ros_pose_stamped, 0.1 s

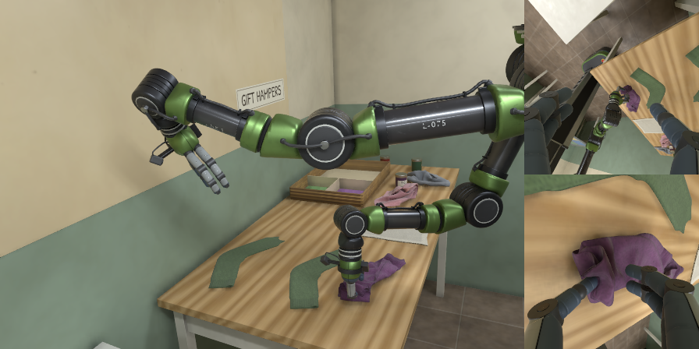R 492 14 821, 7 -53 -84, 11 -84 54, 35, tips 0 -27 146, 12 26 146, -12 26 146. L 716 330 1217, -42 -21 -88, 76 -62 -21, 100, tips 0 59 145, 12 -58 147, -12 -58 147. Base. Camera 163 1040 1500, 49 -82 -29, -87 -49 -8
right_pose: {position: {x: 0.4921, y: 0.0136, z: 0.8208}, orientation: {x: 0.958, y: 0.062, z: 0.018, w: 0.278}}
right_gripper: {position: 0.0354}
right_thumb: {thumb_x: 0.0000, thumb_y: -0.0268, thumb_z: 0.1456}
right_index: {index_x: 0.0115, index_y: 0.0257, index_z: 0.1464}
right_middle: {middle_x: -0.0115, middle_y: 0.0258, middle_z: 0.1463}
left_pose: {position: {x: 0.7163, y: 0.3304, z: 1.2169}, orientation: {x: -0.866, y: -0.437, z: 0.242, w: 0.001}}
left_gripper: {position: 0.0996}
left_thumb: {thumb_x: 0.0000, thumb_y: 0.0588, thumb_z: 0.1454}
left_index: {index_x: 0.0115, index_y: -0.0578, index_z: 0.1467}
left_middle: {middle_x: -0.0115, middle_y: -0.0581, middle_z: 0.1468}
base: {forward: 0.0000, left: 0.0000, turn_left: 0.000}

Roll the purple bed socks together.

right_pose: {position: {x: 0.4923, y: 0.0136, z: 0.8198}, orientation: {x: 0.958, y: 0.061, z: 0.018, w: 0.278}}
right_gripper: {position: 0.0332}
right_thumb: {thumb_x: 0.0000, thumb_y: -0.0242, thumb_z: 0.1456}
right_index: {index_x: 0.0115, index_y: 0.0233, index_z: 0.1464}
right_middle: {middle_x: -0.0115, middle_y: 0.0239, middle_z: 0.1463}
left_pose: {position: {x: 0.7163, y: 0.3305, z: 1.2170}, orientation: {x: -0.866, y: -0.437, z: 0.242, w: 0.001}}
left_gripper: {position: 0.1002}
left_thumb: {thumb_x: 0.0000, thumb_y: 0.0592, thumb_z: 0.1452}
left_index: {index_x: 0.0115, index_y: -0.0576, index_z: 0.1466}
left_middle: {middle_x: -0.0115, middle_y: -0.0585, middle_z: 0.1468}
base: {forward: 0.0000, left: 0.0001, turn_left: 0.000}
